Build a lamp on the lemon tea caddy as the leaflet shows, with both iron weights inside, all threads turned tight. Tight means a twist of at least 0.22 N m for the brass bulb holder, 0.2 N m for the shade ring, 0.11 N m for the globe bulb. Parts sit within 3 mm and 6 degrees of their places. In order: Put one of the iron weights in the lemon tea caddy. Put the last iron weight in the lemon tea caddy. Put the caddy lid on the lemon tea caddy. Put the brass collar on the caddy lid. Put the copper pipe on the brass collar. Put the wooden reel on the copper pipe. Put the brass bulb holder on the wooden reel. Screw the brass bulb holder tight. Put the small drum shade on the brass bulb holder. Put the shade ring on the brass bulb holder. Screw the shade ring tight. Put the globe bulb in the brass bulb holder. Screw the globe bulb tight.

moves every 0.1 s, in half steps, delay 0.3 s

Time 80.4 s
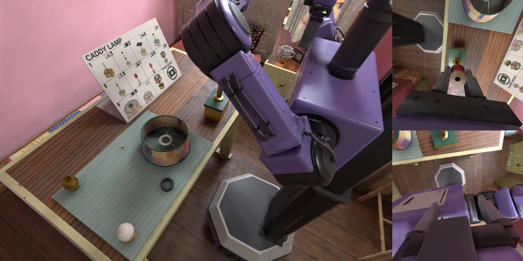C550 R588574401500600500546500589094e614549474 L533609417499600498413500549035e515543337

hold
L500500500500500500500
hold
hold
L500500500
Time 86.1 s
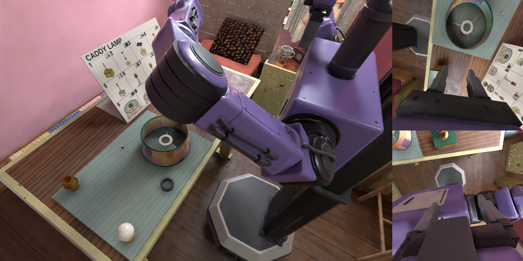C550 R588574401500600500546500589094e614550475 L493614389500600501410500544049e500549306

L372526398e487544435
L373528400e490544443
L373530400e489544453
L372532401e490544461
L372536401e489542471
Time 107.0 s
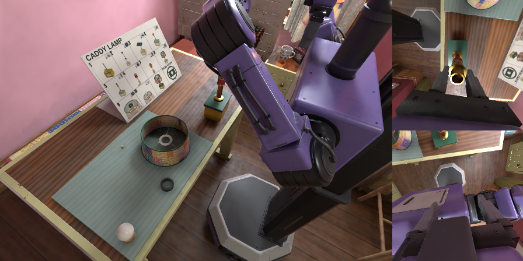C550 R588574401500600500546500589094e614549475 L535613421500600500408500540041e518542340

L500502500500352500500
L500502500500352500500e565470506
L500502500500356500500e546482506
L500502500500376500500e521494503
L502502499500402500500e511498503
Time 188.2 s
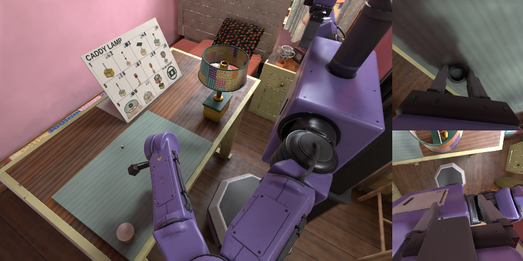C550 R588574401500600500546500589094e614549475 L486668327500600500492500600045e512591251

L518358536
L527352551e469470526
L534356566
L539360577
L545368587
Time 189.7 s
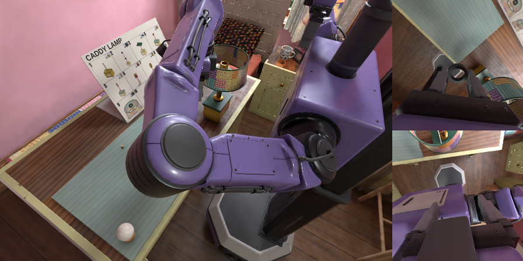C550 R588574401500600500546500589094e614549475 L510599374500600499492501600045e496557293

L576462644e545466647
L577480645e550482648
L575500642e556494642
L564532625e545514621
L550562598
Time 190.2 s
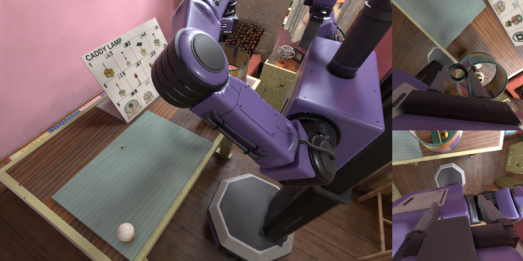C550 R588574401500600500546500589094e614549475 L525589402500600499492501600045e504546322

L530580559
L513580528
L503556508
hold
hold
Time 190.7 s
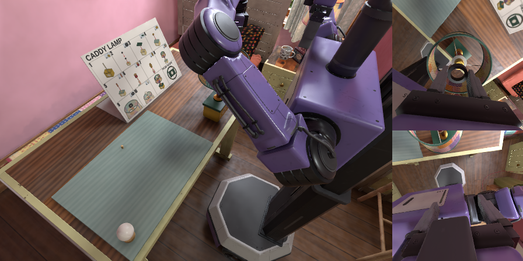C550 R588574401500600500546500589094e614549475 L534600421500600499492501600045e510550341

hold
hold
hold
L500504500
L500508500
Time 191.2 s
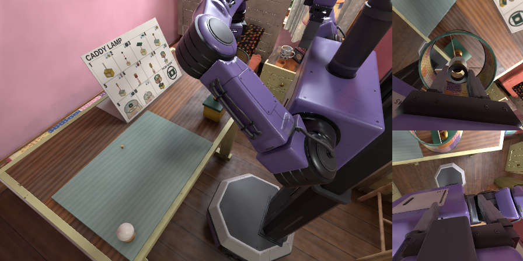C550 R588574401500600500546500589094e614549475 L534603421500600500492500600045e509552341

L502512499
L500514500
L500514500
L500514500
L500514500
L500514500e492512503
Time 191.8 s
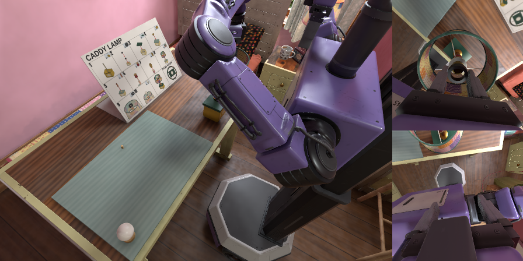C550 R588574401500600500546500589094e614549475 L534605421500600500492500600045e509553341

L500516500
L500516500
L499516498
L499514498
L502514499
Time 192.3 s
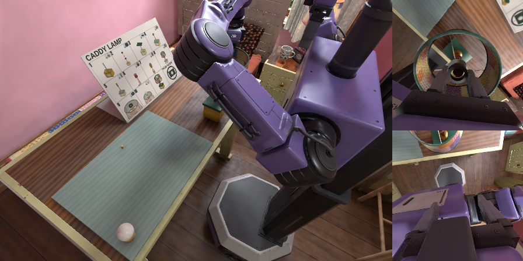C550 R588574401500600500546500589094e614549475 L535608421500600500492500600045e507554342

L500514500
L500512500
hold
hold
hold
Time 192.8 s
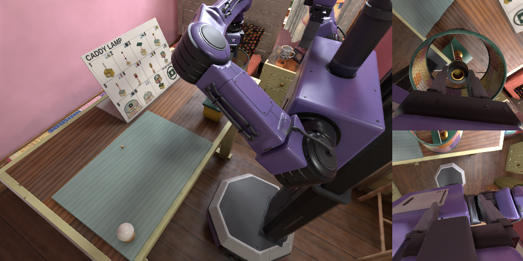C550 R588574401500600500546500589094e614549475 L535611421500600500492500600045e507556342

L499502498500528500500
L499502498500560500500e486530504
L499502498500600500500
L499502498500628500500e475564513
L499502498500644500500
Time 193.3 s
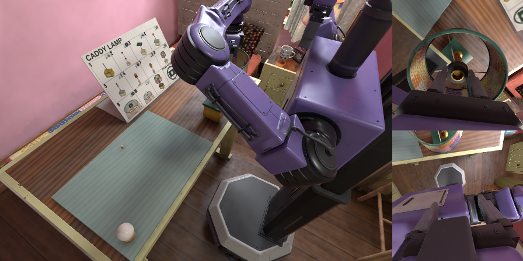C550 R588574401500600500546500589094e614549475 L535612421500600500504500600045e506557342

L499502498500650500500e479574516
L499502498500652500500
L499502498500652500500e489574516
L500502500500652500500
L500502500500652500500e498576520
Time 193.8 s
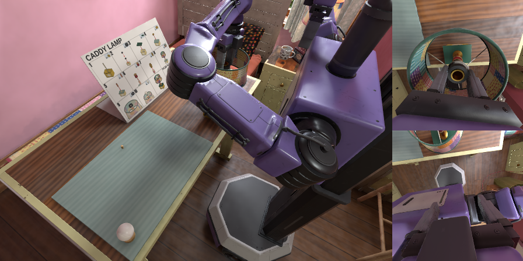C550 R588574401500600500546500589094e614549475 L535612421500600500584500554045e502570345

L500502500500652500500
L500502500500648500500e504556518
L498502501500628500500
L500500500500602500500
L500500500500564500500
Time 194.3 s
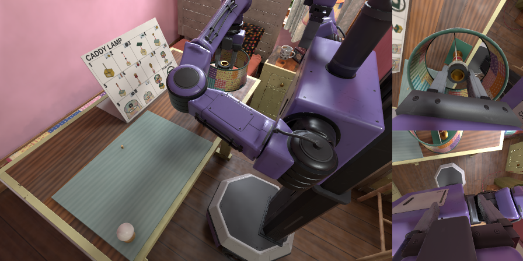C550 R588574401500600500546500589094e614549475 L534612421500600500588500452045e501584348

hold
hold
hold
hold
L500500500500500500511
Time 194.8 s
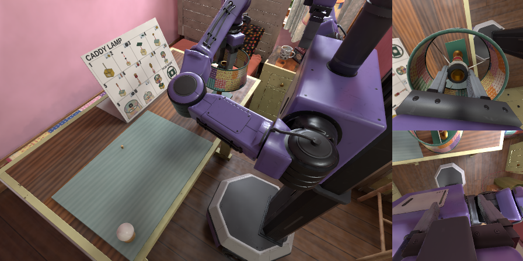C550 R588574401500600500546500589094e614548475 L534612421500600500557500418045e502588350

hold
hold
hold
L500498500500484500500
L500496500500458500500
L500494500500422500500
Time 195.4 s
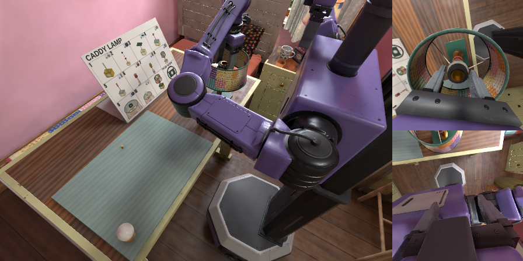C550 R588574401500600500546500589094e614548475 L534612421500600500557500418056e502588350

L499496498500390500500e493448485
L500496500500368500500
L500498500500358500500e498438482
L500498500500354500500
L500500500500354500500e504436481
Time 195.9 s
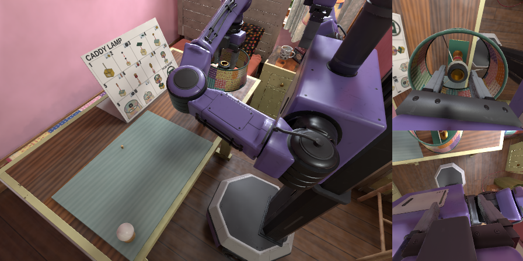C550 R588574401500600500546500589094e614548475 L535611421500600500591500459056e501580348

L500500500500352500500
L499500498500352500500e513434483
L499498498500352500500
L499498498501354502500e521436484
L500498500501354502500
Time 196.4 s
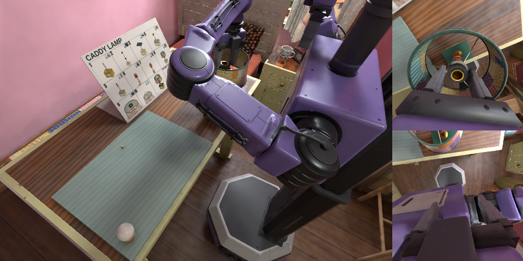C550 R588574401500600500546500589094e614548475 L535611421500600499582500558056e503566344

L500500500501354502500
L500500500500354500500e536436489
L500498500502354499500
L500498500502354499500e540444492
L500498500500354500500
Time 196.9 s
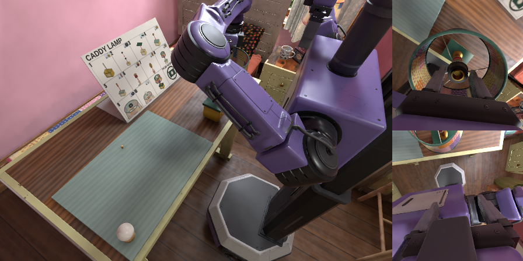C550 R588574401500600500546500589094e614548475 L534611421499600500491500600056e508552341

L500500500500352500500
L500500500500352500500e557446497
L500498500500352500500
L500498500500354500500
L499498498500354500500e565458502
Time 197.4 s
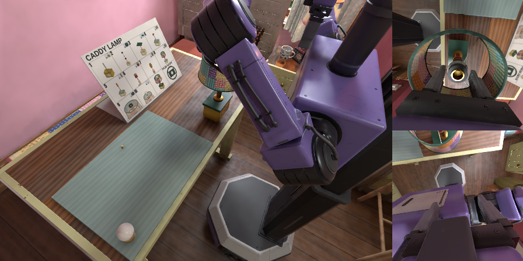C550 R588574401500600500546500589094e614548475 L534611421500600500409500542056e519540340

L499500498500354500500
L500500500500354500500e564470504
L500500500500354500500e550480504
L500500500500366500500e525490503
L500500500500388500500e510496501
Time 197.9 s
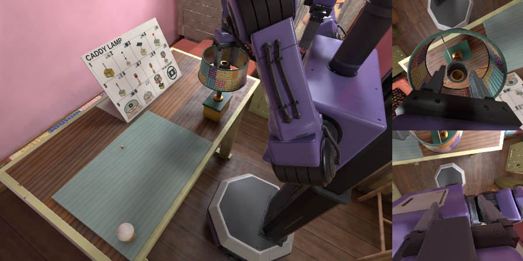C550 R588574401500600500546500589094e614548475 L534611421500600500418500443056e532531341

L500500500500422500500e499500498
L500502500500456500500e492504498
L500502500500482500477
hold
hold
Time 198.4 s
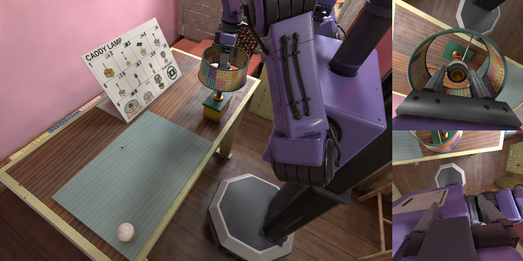C550 R588574401500600500546500589094e614548475 L534611421500600500478500403056e535530341

hold
L499502498500516500500
L499504498500544500500
L499506498500580500500e456520497
L500506500500614500500
L500506500500636500500
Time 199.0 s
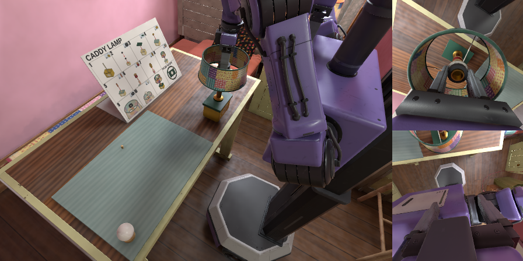C550 R588574401500600500546500589094e614548475 L534611421500600500473500404045e534531341

L500506500500648500500e428546498
L500506500500652500500
L499506498500654500500
L499506498500654500500e436560503
L499506498500654500500
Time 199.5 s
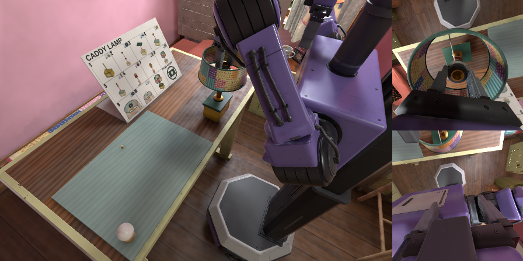C550 R588574401500600500546500589094e614548475 L535611421500600500408500462045e521538340

L500506500500654500500e443570507
L500506500500654500500
L500506500500654500500e455572512
L500506500500654500500
L500506500500654500500e466576514
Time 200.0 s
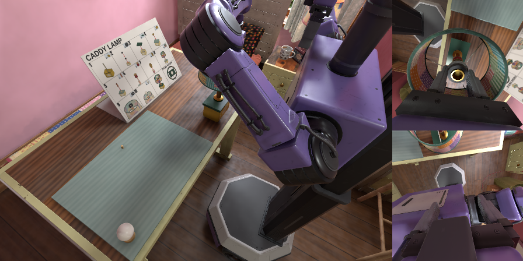C550 R588574401500600500546500589094e614548475 L535612421500600500423500564045e509550341

L500506500500654500500
L500506500500654500500e475576513
L500506500498654501500e482574516
L500506500500654500500
L500506500500654500500e490576518
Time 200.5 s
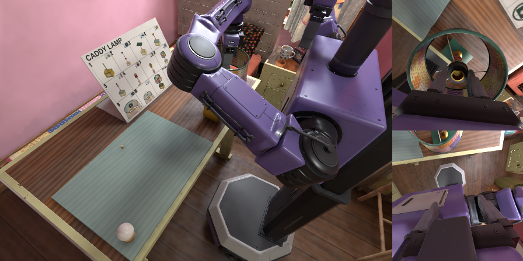C550 R588574401500600500546500589094e614549475 L534612421500600500520500598045e503564343

L500506500500652500500e495578522
L500506500498652501500
L500506500500654500500
L500506500500654500500e504542514
L500506500500654500500e504526510
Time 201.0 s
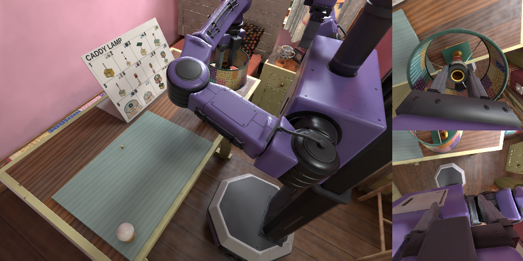C550 R588574401500600500546500589094e614548475 L534612421500600500596500529045e501579347

L500506500500654500500
L500504500500642500500
L500504500500618500500
L500502500500582500500
L500502500500546500500
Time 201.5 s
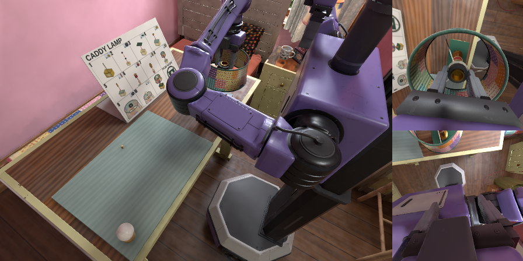C550 R588574401500600500546500589094e614548475 L534612421500600500572500430045e502586349

hold
hold
hold
L500502500500502500511
hold
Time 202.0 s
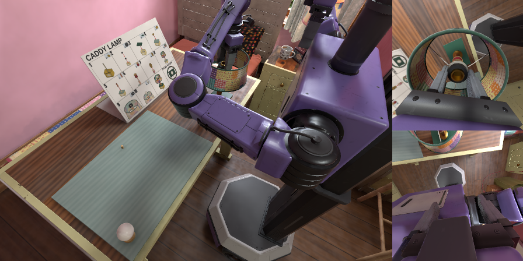C550 R588574401500600500546500589094e614548475 L534612421500600500542500409045e503589350

hold
hold
L500500500500496500500
L500498500500472500500
L500496500500440500500
L499494498500402500500
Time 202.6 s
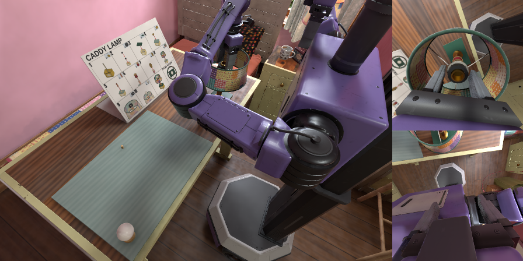C550 R588574401500600500546500589094e614548475 L534612421500600500541500409056e503589350

L499496498500374500500e489446483
L499498498501356502500
L500498500500350500500e498438485
L500500500500348500500
L500498500500348500500
